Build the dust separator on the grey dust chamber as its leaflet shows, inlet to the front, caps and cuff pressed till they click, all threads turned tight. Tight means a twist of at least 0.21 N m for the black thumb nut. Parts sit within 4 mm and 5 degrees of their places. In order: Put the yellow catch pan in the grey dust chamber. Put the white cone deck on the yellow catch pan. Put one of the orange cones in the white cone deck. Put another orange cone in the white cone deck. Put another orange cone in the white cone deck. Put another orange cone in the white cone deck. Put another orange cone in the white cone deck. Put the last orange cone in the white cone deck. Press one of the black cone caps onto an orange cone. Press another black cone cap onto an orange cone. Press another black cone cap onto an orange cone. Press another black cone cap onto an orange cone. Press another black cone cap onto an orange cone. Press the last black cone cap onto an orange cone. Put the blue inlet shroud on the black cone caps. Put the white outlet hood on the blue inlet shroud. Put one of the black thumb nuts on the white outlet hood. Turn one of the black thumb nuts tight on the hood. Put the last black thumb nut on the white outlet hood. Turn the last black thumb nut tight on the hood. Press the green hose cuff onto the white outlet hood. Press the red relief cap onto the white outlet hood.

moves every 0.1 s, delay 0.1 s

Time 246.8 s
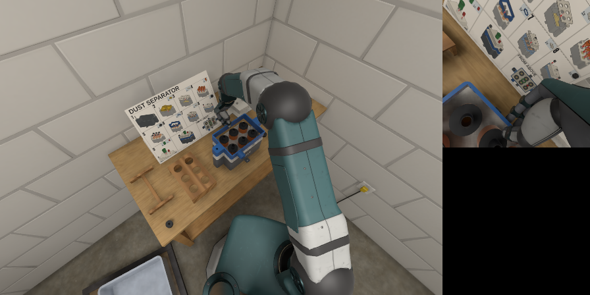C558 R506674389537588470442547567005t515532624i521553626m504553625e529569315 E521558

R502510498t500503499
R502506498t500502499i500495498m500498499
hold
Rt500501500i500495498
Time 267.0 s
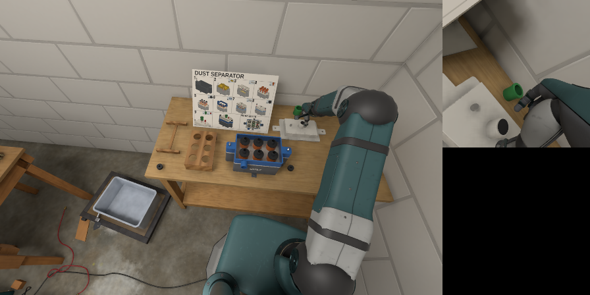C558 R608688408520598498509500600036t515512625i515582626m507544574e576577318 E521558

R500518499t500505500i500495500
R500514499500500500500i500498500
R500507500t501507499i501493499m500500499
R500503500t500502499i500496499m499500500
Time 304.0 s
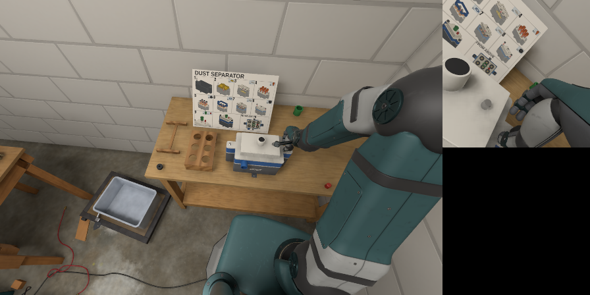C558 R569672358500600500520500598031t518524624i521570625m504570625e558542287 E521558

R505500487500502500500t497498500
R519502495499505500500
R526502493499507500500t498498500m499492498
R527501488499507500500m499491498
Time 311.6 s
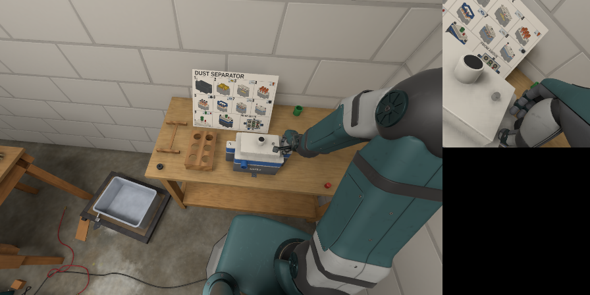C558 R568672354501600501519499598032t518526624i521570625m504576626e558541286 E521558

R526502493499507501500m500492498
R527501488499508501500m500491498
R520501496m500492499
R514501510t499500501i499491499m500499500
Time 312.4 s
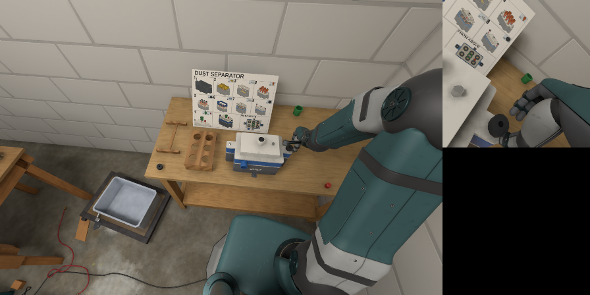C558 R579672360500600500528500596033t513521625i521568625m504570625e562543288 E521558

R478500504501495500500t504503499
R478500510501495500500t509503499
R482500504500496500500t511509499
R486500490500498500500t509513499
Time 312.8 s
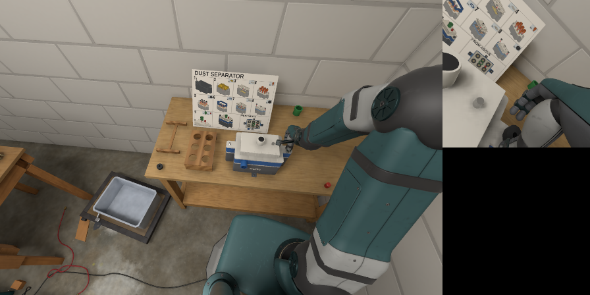C558 R571672362500600500521500598040t513515625i521570625m504570625e560544290 E521558

R489500478t504510499
R493499477t499502500
R505500487500502500500t497498500
R519501496499505500500
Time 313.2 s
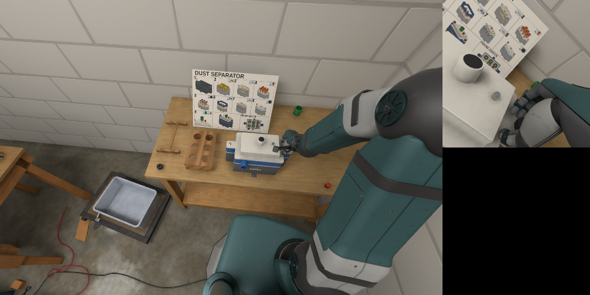C558 R568672354500600501520499598032t518526624i521570625m505576626e558542286 E521558

R527501493499507500500m499493498
R527501488500507500500m499491498
R520501496500505500500t499499501m499492499
R514501510i498491499m500498500
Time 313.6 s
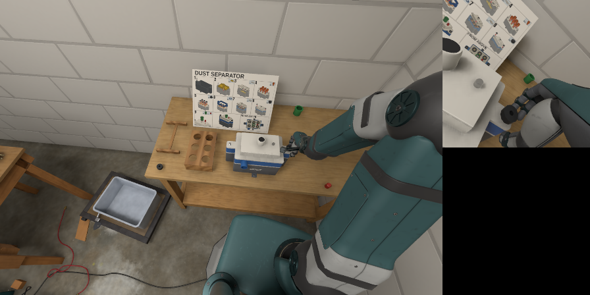C558 R576672352500600501528499596035t516524624i522578626m504570625e561541285 E521558

R510500521i499492499m500501500
R505500523500499500500i500498500
R494500512500497500500i500501500m500502500
R483499502500496500500
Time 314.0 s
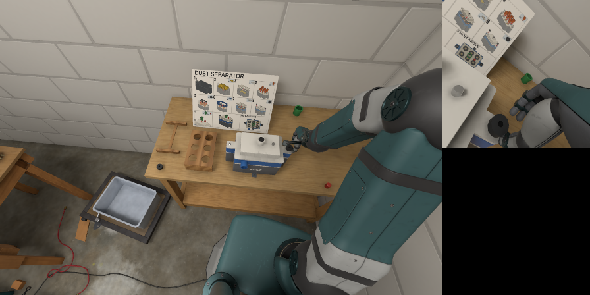C558 R579673360500600500528500596034t514520625i521569625m504569625e562543288 E521558

R478500505500495500500t504504499
R478500510500495500500t508504499
R481500502500496500500t515507500
R483499490501498500500t520514500
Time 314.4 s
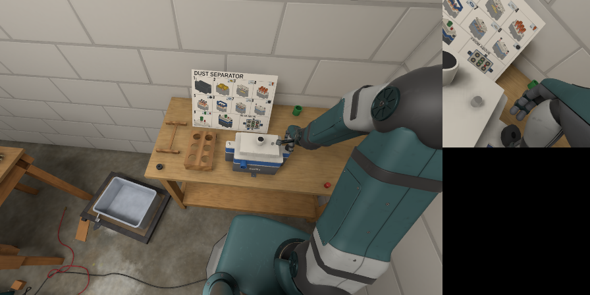C558 R571673362500600499520501598043t501512623i521570625m504570625e559544290 E521558

R487499481501499500500t516515499
R495500477t503504500
R508500486500503500500t497498500
R519501495499506500500t494496501m500497500
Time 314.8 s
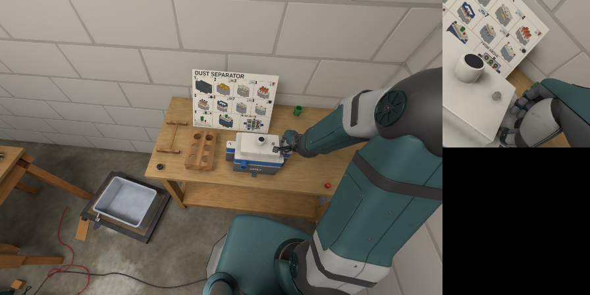C558 R568672354501600501519499598031t521527624i521570625m504575626e558542286 E521558

R526501493499507501500m499493499
R528501488499508500500m499491498
R522500496i500496500m500492498
R514500509i499491499m500498499
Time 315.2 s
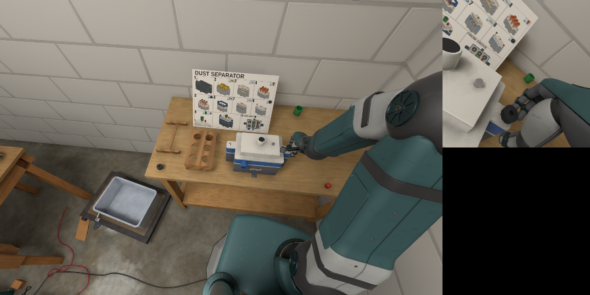C558 R576672352500600500528500596035t515523624i521577626m504569625e560541285 E521558

R507500512i500492499m500501500
Ri500498500m500502501
Ri500501500m500502501
hold
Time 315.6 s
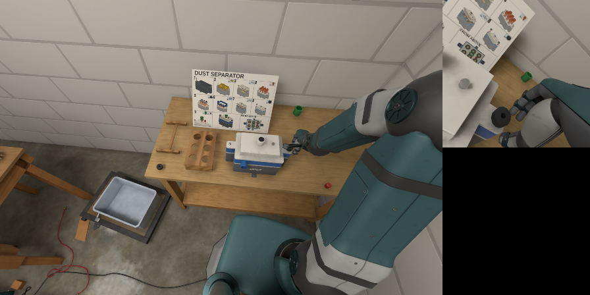C558 R579672356500600500529500596031t515523624i521569625m504570625e562542287 E521558

R500501502
R501501510500500500500
R501500517500499500500
R493499512500497500500
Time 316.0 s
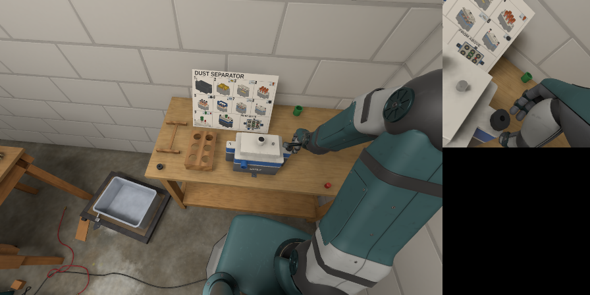C558 R579673358500600500529500596032t515523624i521570625m504570625e562543288 E521558

R483500503500496500500
R478500504501495500500
R477500509500495500500t510502501
R479499501500496500500t517503501
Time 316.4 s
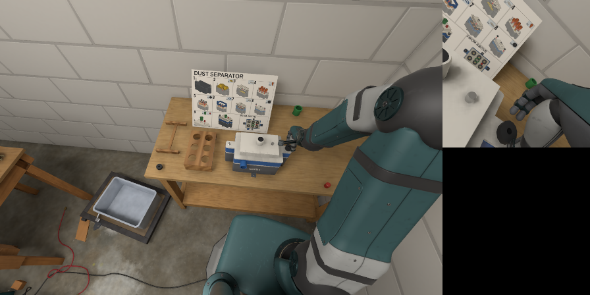C558 R573673361500600500522500598035t497520622i521570625m504570625e559544290 E521558

R482499488t527508502
R487499480501500500500t530514501
R496500477t508505500
R510500486500503500500t498500500
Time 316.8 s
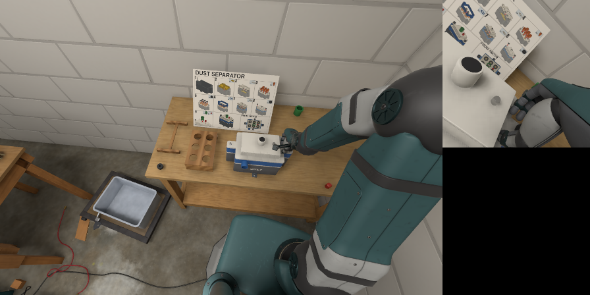C558 R568673356500600500519499598030t521525624i521570625m504570625e558542287 E521558

R520500496499506500500t494498500
R528501493499508500500t495498500m499495498
R531501487499508500500m498492498
R523500496m499491498
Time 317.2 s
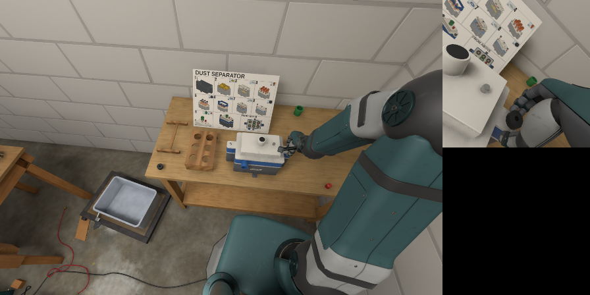C558 R574672353500600501526499597036t516524624i523577626m504574626e560541285 E521558

R515500510i498491499m499498500
R508500522i499493499m500501500
R504500523500500500500t499500500i500498500
R494500512500498500500
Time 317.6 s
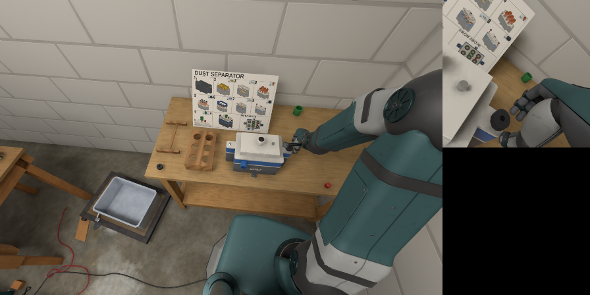C558 R579673358500600500528500596031t516523624i521569625m504570625e562543287 E521558

R484499502501496500500i500501500
R478500505501495500500t503504500i500501500
R478500510500494500500t508504500
R480500502500496500500t515507501
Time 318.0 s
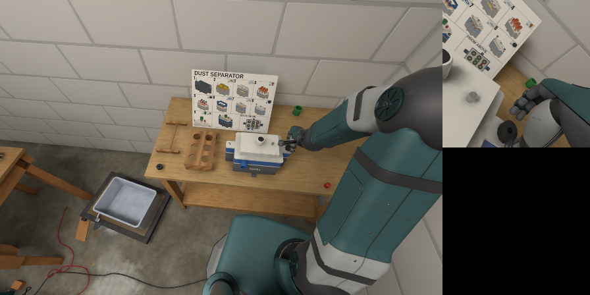C558 R573673361500600500523500597038t500517623i521570625m504570625e560544290 E521558

R482500489500498500500t520512501
R487499481501499500500t521516500
R495500478t505505499
R508500486500503501500t498499500
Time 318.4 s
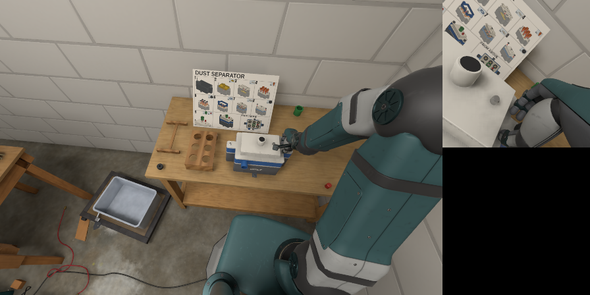C558 R568672356501600500519499598028t520527624i521570625m504570625e558542287 E521558

R519500495499506500500t495496500
R527501493499507500500m499495499
R531501488499508500500m497492499
R524501496t499499501m499491499
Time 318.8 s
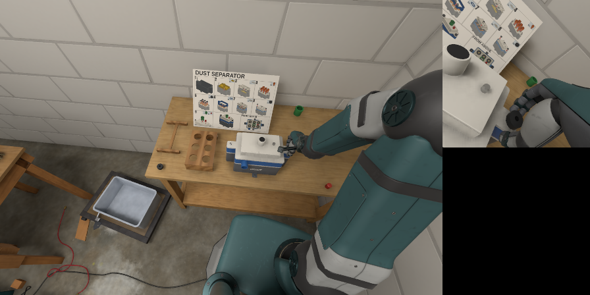C558 R574672353500600501525499597037t516524624i523577626m505574626e560541285 E521558

R515500508i498491499m500497500
R507500511i499493499m500501500
R503500506i500498500
Ri500501500
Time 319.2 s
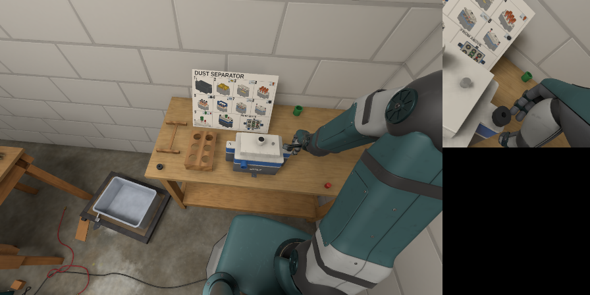C558 R579673355500600500529500596031t516523625i521569625m504569625e562542286 E521558

hold
R500500501
R501500510
R501500517500499500500
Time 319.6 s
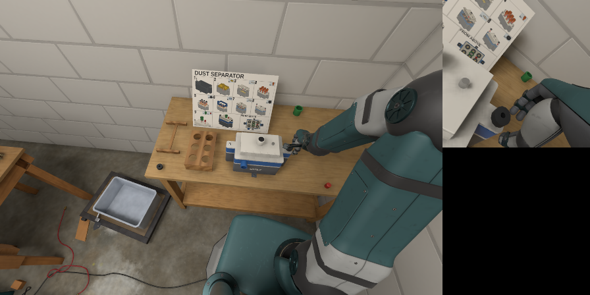C558 R579672356500600500529500596032t515523625i521570625m504570625e562542287 E521558

R493500512500497500500
R483499503501496500500
R478499505501495500500t503505499
R478500510500495500500t508505499
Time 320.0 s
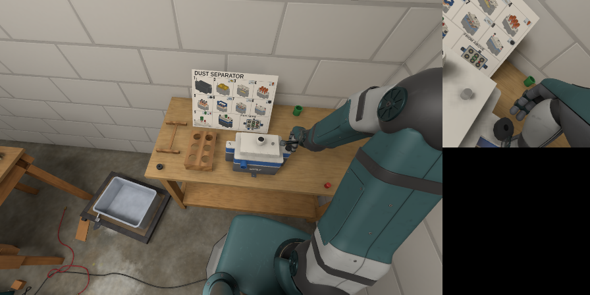C558 R575673360500600500524500597036t507519625i521570625m504570625e561543289 E521558

R481500503500496500500t514508500
R483499489t520512500
R486498480501499500500t521516499
R494500478t505505499
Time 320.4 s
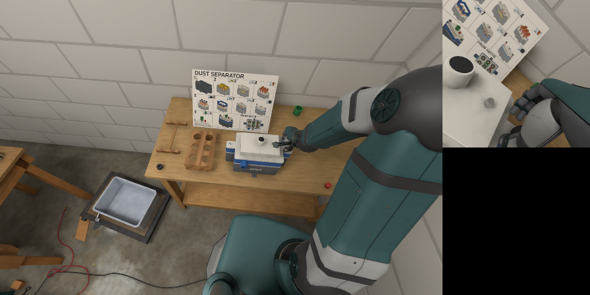C558 R568672358500600500519500598031t516524624i521570625m504570625e559543288 E521558

R508500487500503500500t498499501
R520501496499506501500t495496501
R527501493499508500500t496497501m499495499
R530501487499508500500m499492498
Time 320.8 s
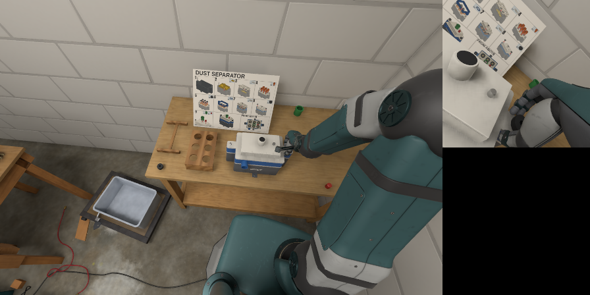C558 R572672354500600500523500597034t517525624i521571625m505576626e560541285 E521558

R523500496m499491498
R515500508i499491499m500497499
R507500511i499492499m500501500
Ri500498500m500502501
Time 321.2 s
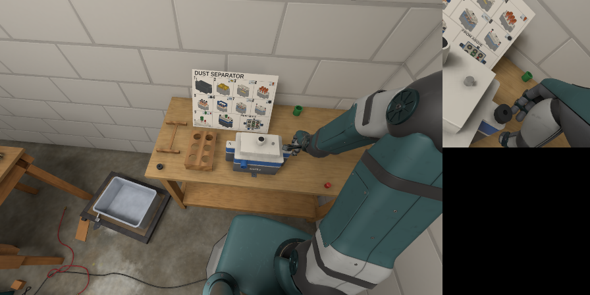C558 R578672355500600500528500596031t516523624i521570625m504568625e562542286 E521558

R501500500
Ri500502500
hold
Ri500501500
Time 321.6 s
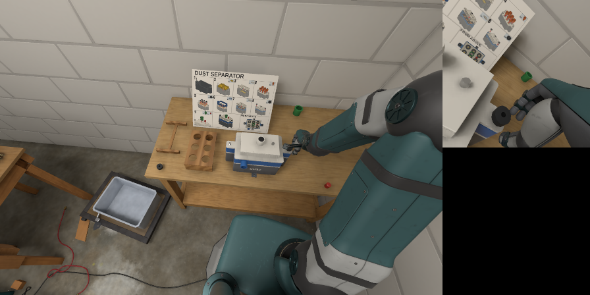C558 R579672356500600500529500596032t516523624i521570625m504570626e562542287 E521558

R500500500t499497500i500503500m500503500
R498500500500497498500
R496500501499494496500
R495500501499491494500
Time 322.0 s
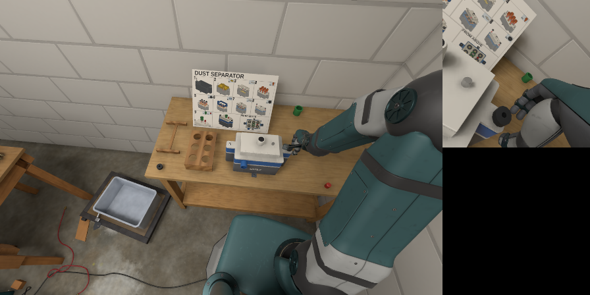C558 R578672356502600500526500597036t515521624i521573625m504573626e562542287 E521558

R494500502499489493500
R492500501499487492500
R491500501499486491500
R491500501499486491500
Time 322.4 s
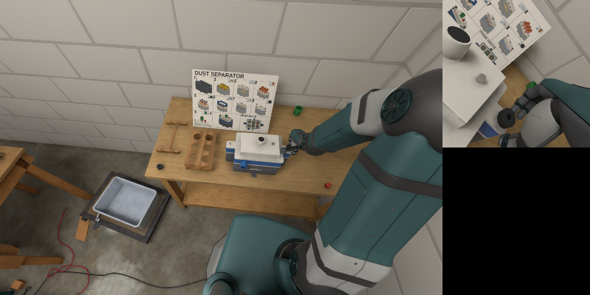C558 R576672356512599499509500600037t515521624i521573625m504573626e561542287 E521558

R492500501500487492500
R493500501500488493500
R494500501500490494500
R495500501501493495500
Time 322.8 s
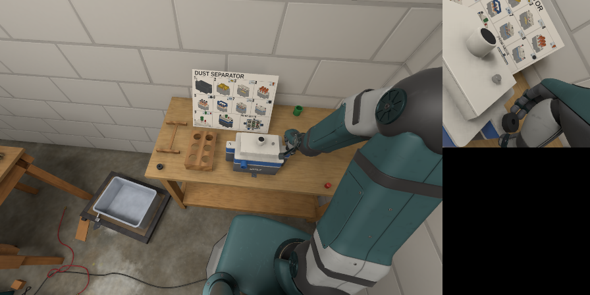C558 R574672356524597502491500600037t515521624i521573625m504573626e559542287 E521558

R497500500501496497500
R498500500500498499500
R499500500
hold
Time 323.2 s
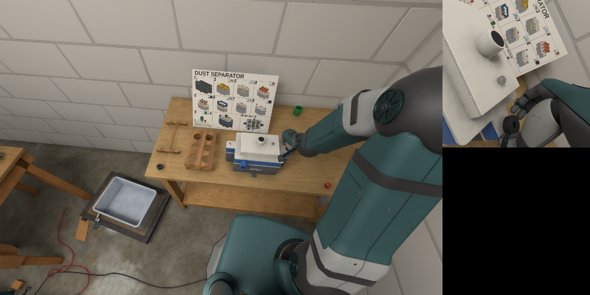C558 R573672357527596504485500599037t515521624i521573625m504573626e558542287 E521558

Rt500506500i500496500m500494500
hold
Ri500496500m500494500
Rt500502500i500496500m500494500
Rt500499500i500496500m500494500
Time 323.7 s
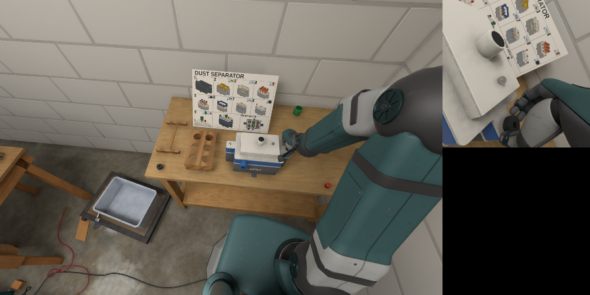C558 R573672357527596504485500599029t515525625i521569625m504568626e558542287 E521558

Ri500496501m500494500
Ri500496500m500499499
Ri500495500m500500499
Ri500494500
